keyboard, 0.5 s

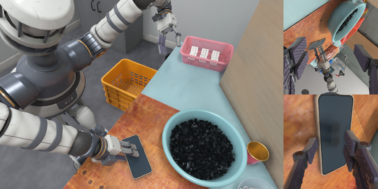R -50 616 241, 51 84 19, 78 -54 30, 46. L 132 446 664, 12 51 -85, 64 -69 -33, 80. Camera 656, 0 76 65, 100 0 0

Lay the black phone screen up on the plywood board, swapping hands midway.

R> a5 r3 s1
